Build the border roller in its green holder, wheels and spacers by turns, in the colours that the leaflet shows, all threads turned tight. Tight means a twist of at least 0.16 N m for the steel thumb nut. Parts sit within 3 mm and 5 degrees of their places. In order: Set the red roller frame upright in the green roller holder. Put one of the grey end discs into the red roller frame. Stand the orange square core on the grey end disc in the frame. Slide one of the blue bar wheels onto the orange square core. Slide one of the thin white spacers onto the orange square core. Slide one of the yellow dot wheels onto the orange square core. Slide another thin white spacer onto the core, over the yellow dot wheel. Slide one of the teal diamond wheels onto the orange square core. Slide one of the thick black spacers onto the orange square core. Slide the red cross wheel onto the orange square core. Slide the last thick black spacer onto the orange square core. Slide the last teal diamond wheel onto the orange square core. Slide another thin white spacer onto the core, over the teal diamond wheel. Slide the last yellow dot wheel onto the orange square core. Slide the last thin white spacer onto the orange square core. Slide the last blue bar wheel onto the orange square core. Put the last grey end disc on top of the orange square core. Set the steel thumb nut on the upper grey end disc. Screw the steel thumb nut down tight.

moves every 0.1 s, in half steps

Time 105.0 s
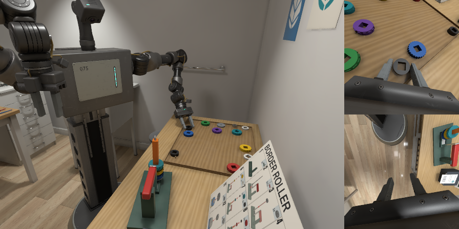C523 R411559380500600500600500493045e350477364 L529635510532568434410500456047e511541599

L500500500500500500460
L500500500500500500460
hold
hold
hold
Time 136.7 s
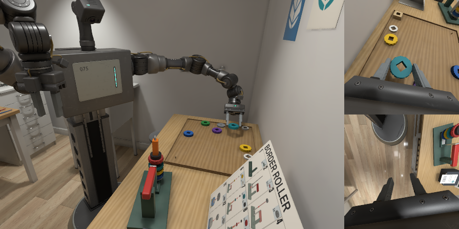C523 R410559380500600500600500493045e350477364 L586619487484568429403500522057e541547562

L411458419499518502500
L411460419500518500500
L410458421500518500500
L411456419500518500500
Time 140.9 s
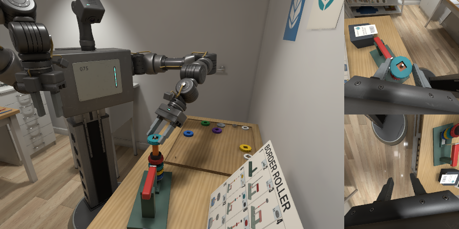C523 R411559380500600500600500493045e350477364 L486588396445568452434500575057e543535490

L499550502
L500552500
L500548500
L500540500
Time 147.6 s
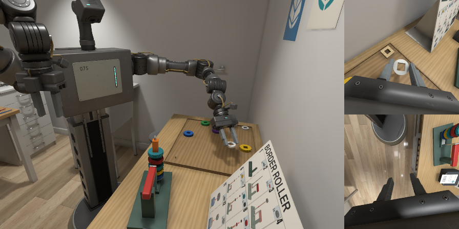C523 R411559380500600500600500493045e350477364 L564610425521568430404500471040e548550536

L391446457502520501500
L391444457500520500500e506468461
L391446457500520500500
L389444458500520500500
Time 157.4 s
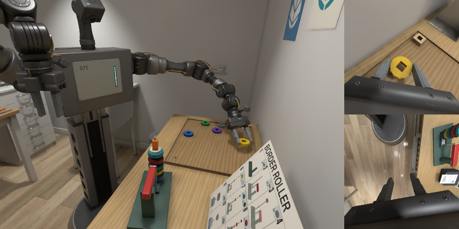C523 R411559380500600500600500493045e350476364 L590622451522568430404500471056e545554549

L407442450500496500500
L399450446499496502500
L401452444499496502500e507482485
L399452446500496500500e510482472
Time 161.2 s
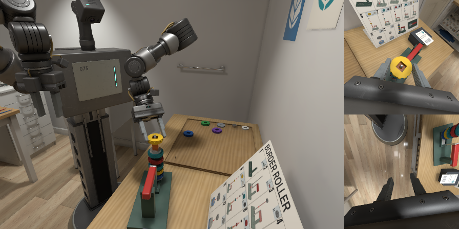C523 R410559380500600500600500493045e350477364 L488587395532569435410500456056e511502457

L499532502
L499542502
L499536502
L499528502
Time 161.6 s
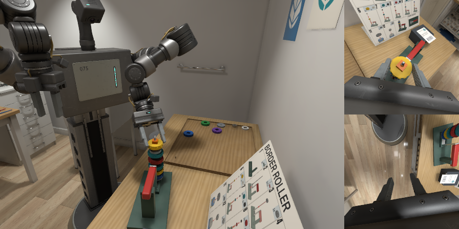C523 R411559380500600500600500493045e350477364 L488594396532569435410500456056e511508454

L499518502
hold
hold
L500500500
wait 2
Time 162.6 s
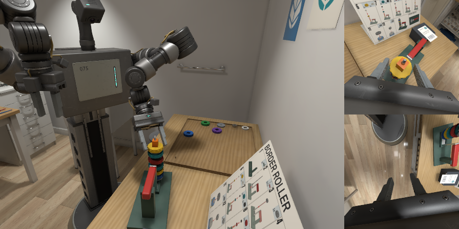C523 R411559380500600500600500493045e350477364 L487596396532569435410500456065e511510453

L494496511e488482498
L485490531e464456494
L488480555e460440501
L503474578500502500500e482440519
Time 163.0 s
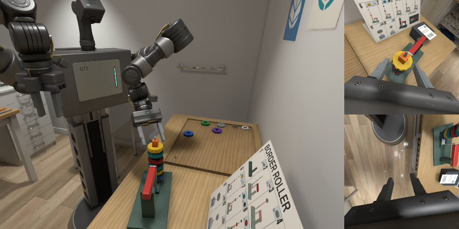C523 R411559380500600500600500493045e350477364 L486595401532569435410500456065e506503453

L538474583
L578478575500502500500
L606484563500502500500
L614486557500504500500
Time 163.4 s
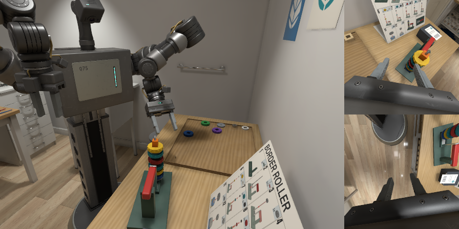C523 R410559380500600500600500493045e350477364 L497590415531568434410500457065e520500468

L612488559500504500500
L610492562500504500500
L607496565500504500500
L605502568500504500500
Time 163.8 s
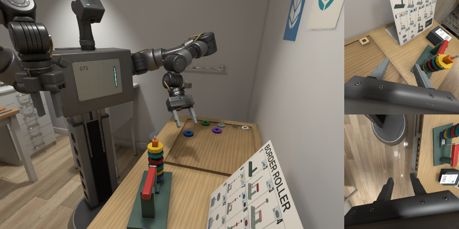C523 R410559380500600500600500493045e350477364 L521589427529569433408500460065e543513505

L604510572500504500497
L601516575500504500500
L597520577498504499495
L593524579498504499500
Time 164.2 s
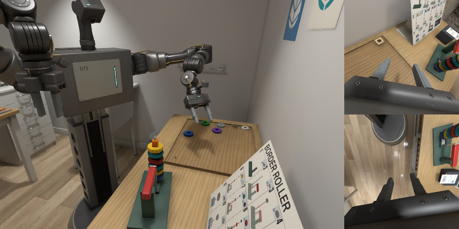C523 R411559380500600500600500493045e350477364 L540592442527569433407500462060e547529541

L592530580498504499500
L589534581500504500500
L589536581500504500497
L588536582500504500500
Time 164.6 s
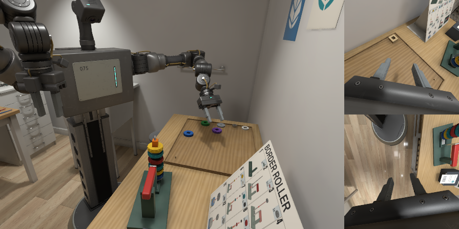C523 R411559380500600500600500493045e350477364 L555598455526569432407500464057e540538564

L588536582498504499500
L586534581
L586536581500502500497
L588536582500504500500
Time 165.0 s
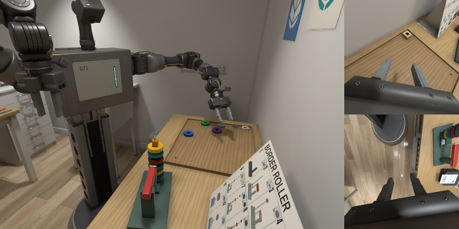C523 R411559380500600500600500493045e350477364 L574605473524568431406500467054e533542575

L589536584
L589536584500504500500
L586536581500502500496
L586536581500502500500
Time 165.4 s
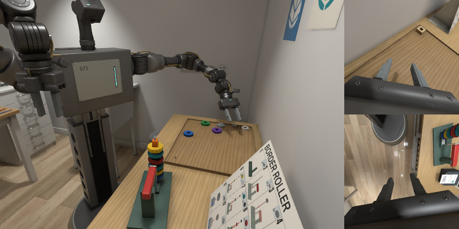C523 R411559380500600500600500493045e350477364 L589611487522568430405499469050e531543578

L586536581501502498500
L589536581501504498500e520502472
L586538578e529504462
L578540572500502500500
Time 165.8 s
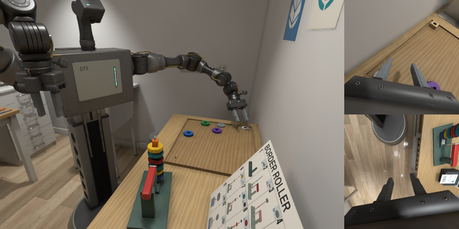C523 R411559380500600500600500493045e350477364 L607619503521568430404500471050e535544573

L566546562500500500497
L548550545
L533544529
L519534518
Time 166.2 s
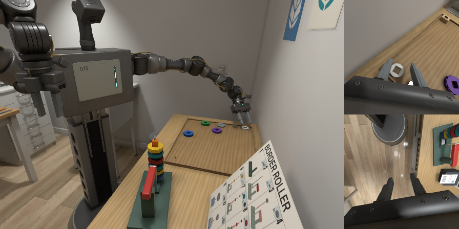C523 R411559380500600500600500493045e350477364 L616628512520568430404499472047e539550565

L511518509
hold
hold
L500500500
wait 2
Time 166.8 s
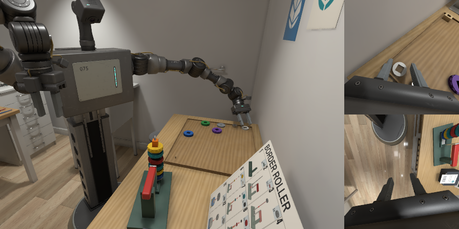C523 R411559380500600500600500493045e350477364 L617630512521568430404500471047e540552563

hold
L499514502
L499528502
L499532502
L500522500
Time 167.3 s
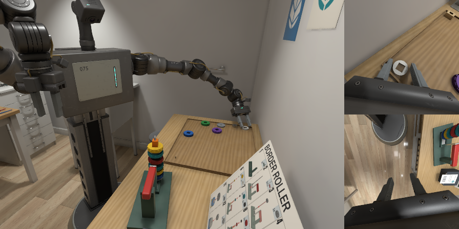C523 R411559380500600500600500493045e350477364 L616634513521568430404499471047e540555562

L502510501
L500504500
hold
hold
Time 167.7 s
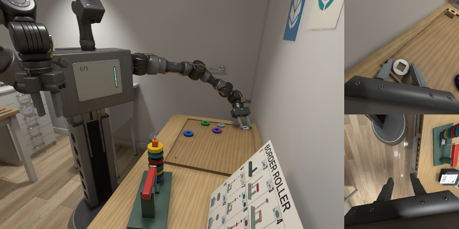C523 R410559380500600500600500493045e350477364 L616635513521568430404500471047e540556561

hold
L500500500500500500460
L500500500500500500460
L500500500500500500460
hold
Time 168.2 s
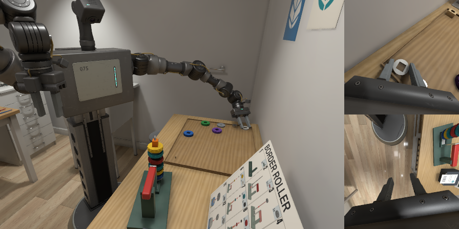C523 R411559380500600500600500493045e350477364 L617635513521568430404500471040e540556561

L500500500500500500490
L500500500500500500490
L500486500500500500490
L500466500
L489444488
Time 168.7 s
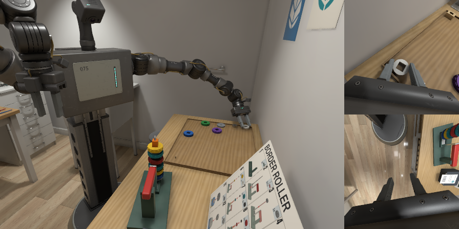C523 R411559380500600500600500493045e350477364 L617632513521568430404500471040e540554562

L463432467
L436434445
L418446430500502500500
L411458422
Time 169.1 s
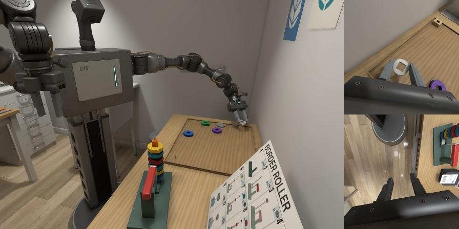C523 R410559380500600500600500493045e350477364 L605620502521568430404500471040e535545572

L412464418
L412466418
L411464419
L409464418
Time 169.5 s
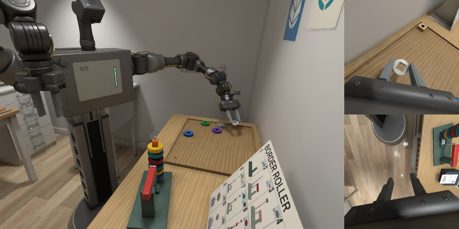C523 R411559380500600500600500493045e350477364 L588614487521568430404500471040e532544578

L411462419
L409464418
L411464419500502500500
Re500500500 L411466419e518486471
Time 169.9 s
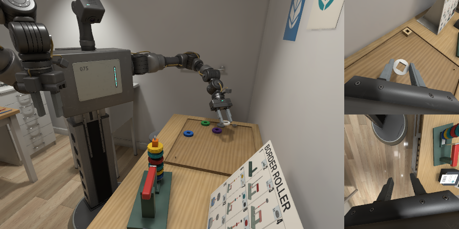C523 R411559380500600500600500493045e350477364 L571607471521568430404500472040e533543576

L411464419e525482461
L413462421e529480452
L411464419e534480440
L411464419e537474427
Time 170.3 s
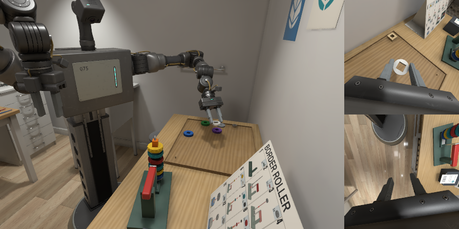C523 R411559380500600500600500493045e350477364 L554600456521568430404500472040e538539568

L411466419
L411464419
L411464419
L411464419500502500500
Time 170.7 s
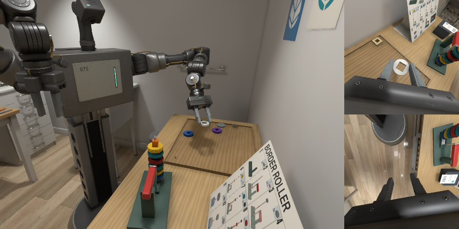C523 R411559380500600500600500493045e350477364 L537593441521568430404500472040e545533550

L413464421
L413464421e508430351
L411464419
L411464419
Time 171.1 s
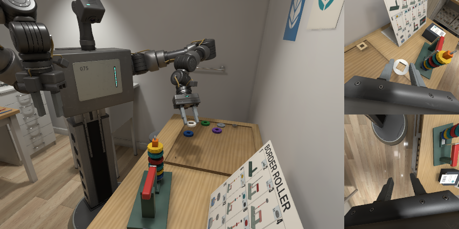C523 R411559380500600500600500493045e350477364 L520586426520568429404500473040e547521522

L411464419
L413464421e446418352
L411464419
L414470422
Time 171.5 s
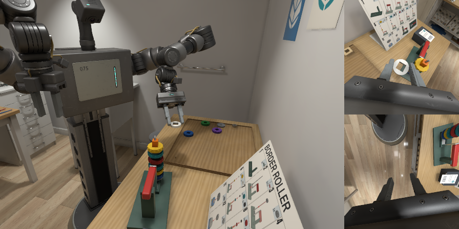C523 R411559380500600500600500493045e350477364 L504580410520568430404500473040e538506494

L416480426
L427494435
L438508446
L456514462e459500440
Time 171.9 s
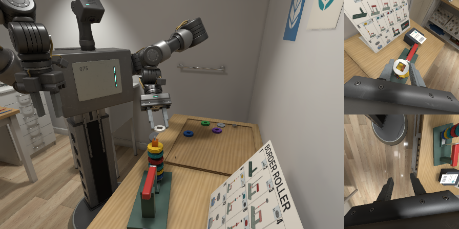C523 R410559380500600500600500493045e350477364 L490579398520568430404500473040e525501474

L472512474e470500460
L486506486
L494502495
hold
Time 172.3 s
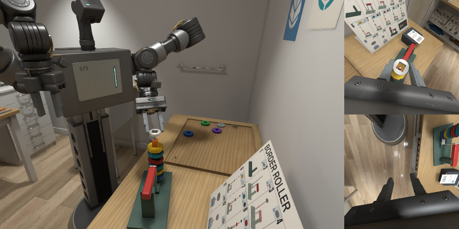C523 R411559380500600500600500493045e350477364 L487581396520568430404500473040e520501468

hold
L500500500
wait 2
L500514500
L500528500502500501500
L502534501
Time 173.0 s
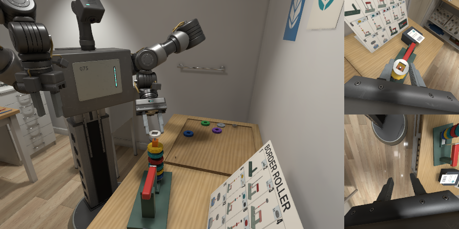C523 R410559380500600500600500493045e350477364 L487583396520568430404500473040e521503467

L502528501
L502520501
L499514502
hold
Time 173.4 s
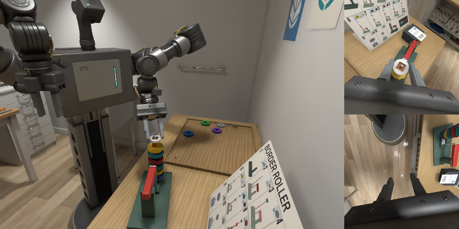C523 R411559380500600500600500493045e350477364 L487587396520569430404500473040e522506466

hold
L500500500
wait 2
L500514500
L499528502
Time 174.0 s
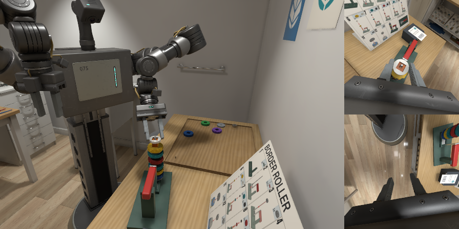C523 R410559380500600500600500493045e350477364 L487588396520569430404500473040e522507465

L499532502
L499522502
L500512500
hold
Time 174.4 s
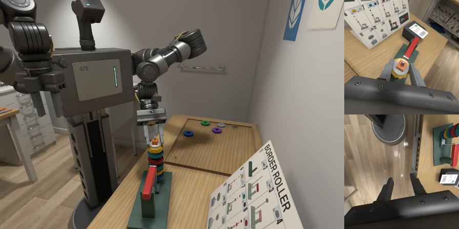C523 R411559380500600500600500493045e350477364 L487593396520569430404500473040e522511464

hold
hold
L500500503
hold
hold
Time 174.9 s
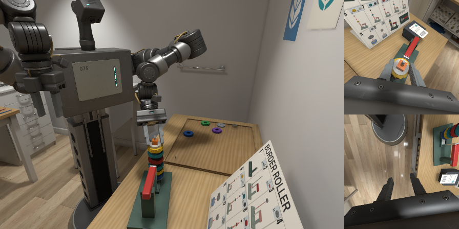C523 R411559380500600500600500493045e350477364 L487593396520569430404500473040e523511464

hold
hold
L499500502500500500510
L499500502500500500509
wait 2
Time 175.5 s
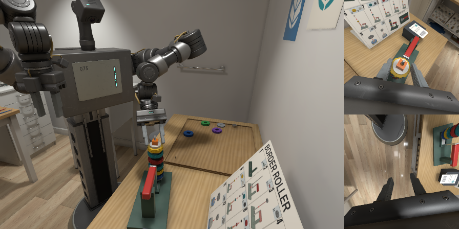C523 R411559380500600500600500493045e350477364 L487593396520569430404500473049e522511464

L498496512
L493490531
L493488559500502500500
L502490582502508501500e521472543
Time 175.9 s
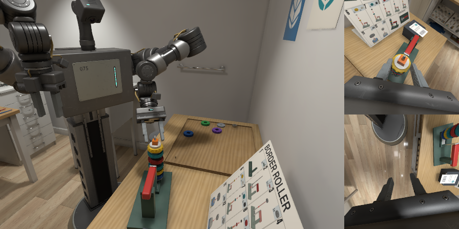C523 R411559380500600500600500493045e350477364 L486592401519569430404500473049e522509465

L526502594503516500500e576516593
L556520590504526501500e625580660
L574538586504532501500e642634718
L578542587504534501500e611640746
